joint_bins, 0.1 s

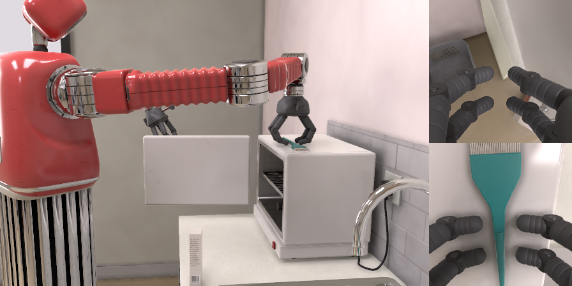R joints 97 53 -87 72 -89 98 60, 579 -424 310, 0 0 -100, -76 65 0, 30, tips 18 -23 130, 18 22 130, -18 23 131, -18 -23 131. L joints 94 44 -95 110 -93 57 -82, 518 74 262, 25 -44 -87, -87 -50 0, 13, tips 18 15 147, 18 -15 146, -18 -15 146, -18 15 147. Torso joints 534. Camera -431 -1082 506, 71 69 -16, 70 -72 0

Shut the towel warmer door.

130 127 129 127 128 131 128 60 128 128 128 128 128 128 128 128 128 128 128 128 128 126 128 132 125 128 135 27 128 128 128 128 128 128 128 128 128 128 128 128 128
